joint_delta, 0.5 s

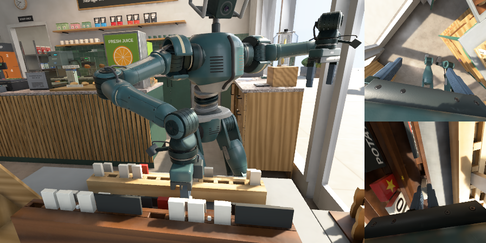R joints 64 63 -81 90 -102 75 -29, 463 -379 70, 1 1 -100, -83 56 -1, 11. L joints 97 60 -79 121 -78 103 -118, 373 238 307, 0 0 -100, 0 -100 0, 110. Torso joints 405. Base. Camera 839 -545 414, -87 38 -30, 42 91 -5

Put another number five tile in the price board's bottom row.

R493496498493497492499515 B500500500
